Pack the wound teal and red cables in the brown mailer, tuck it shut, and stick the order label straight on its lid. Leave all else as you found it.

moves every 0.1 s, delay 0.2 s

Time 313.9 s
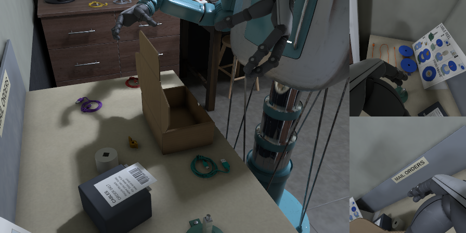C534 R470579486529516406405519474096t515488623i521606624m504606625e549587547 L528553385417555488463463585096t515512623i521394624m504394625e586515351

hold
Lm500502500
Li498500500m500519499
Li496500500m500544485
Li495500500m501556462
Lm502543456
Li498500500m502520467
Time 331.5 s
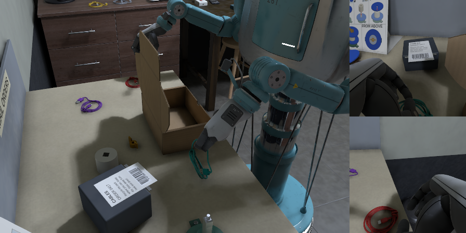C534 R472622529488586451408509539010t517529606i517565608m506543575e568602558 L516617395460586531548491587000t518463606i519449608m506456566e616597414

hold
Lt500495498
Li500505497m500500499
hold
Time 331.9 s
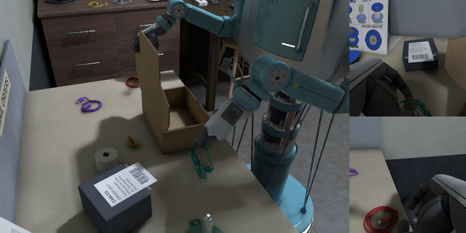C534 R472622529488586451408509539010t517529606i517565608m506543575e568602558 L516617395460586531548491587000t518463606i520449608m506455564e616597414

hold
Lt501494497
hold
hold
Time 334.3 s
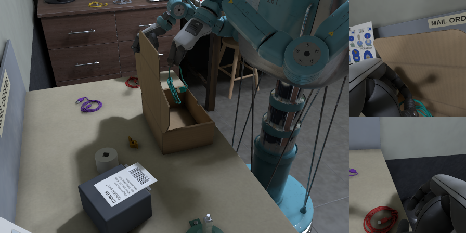C534 R472622529488586451408509539010t517529606i517565608m506543575e568602557 L499594450467593514542501591000t518462606i519449608m506455563e576574418

L499548499e507508497
L499546496e510513501
L498542495e510512503
L497538493
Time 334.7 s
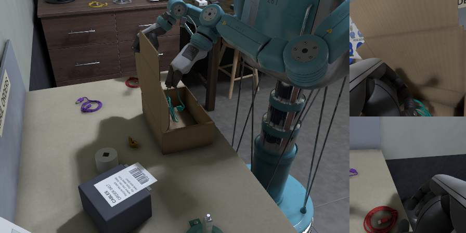C534 R472622529488586451408509539010t517529606i517565608m506543575e568602558 L498613451467593514542501591000t518462606i519449608m506455563e576574416

L497535492
L497533492
L497530493
L497523495
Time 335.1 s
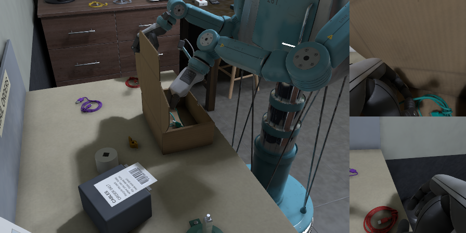C534 R472622529488586451408509539010t517529606i517565608m506543575e568602558 L497629448468593515542501591000t518462606i519449608m506455563e579578418

L498515497
L499507499
hold
hold
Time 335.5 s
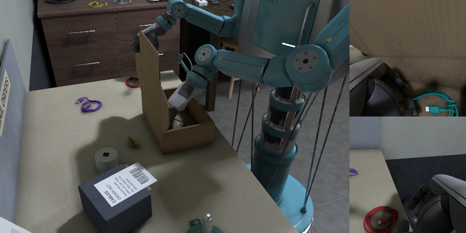C534 R472622529488586451408509539010t517529606i517565608m506543575e568602557 L496637447467593515542501591000t518462606i519449608m506455563e581581420

hold
hold
hold
hold
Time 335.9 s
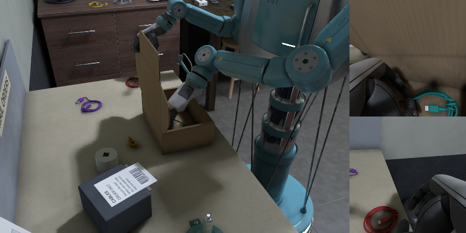C534 R472622529488586451408509539010t517529606i517565608m506543575e568602557 L496638447467593515542501591000t518462606i519449608m506455563e581581420

hold
Lt500498498i500500498m500500502
Lt500506500i499490500m500501504
Lt500511501i498484500m500501509
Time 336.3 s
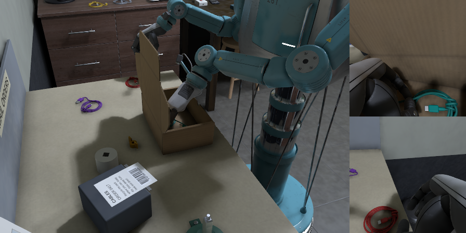C534 R472622529488586451408509539010t517529606i517565608m506543575e568602557 L496638447467593515542501591000t518462606i519449608m506455563e581581420

Lt500512501i498483500m500501506
Lt500509501i499490500
Lt500504500m500500504
hold
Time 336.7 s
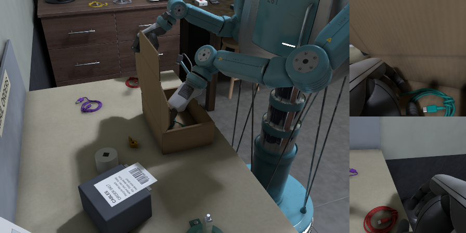C534 R472622529488586451408509539010t517529606i517565608m506543575e568602557 L496638447467593515542501591010t517471607i518435608m507457570e581581420

hold
L500497500
L500491500e497495495
L500479500
